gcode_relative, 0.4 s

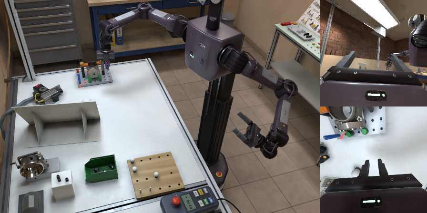R 472 -498 172, 12 4 -99, -93 35 -10, 25. L 250 444 319, 45 -69 57, -84 -55 0, 110. Base. Camera 1158 1049 1282, -45 -61 -65, -82 57 3

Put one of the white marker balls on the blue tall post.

T1 G91 G1 X19.4 Y109.5 Z-24.2 A2.6 B3.2 C-1.5 S24.8
T2 G91 G1 X0.0 Y0.6 Z-0.2
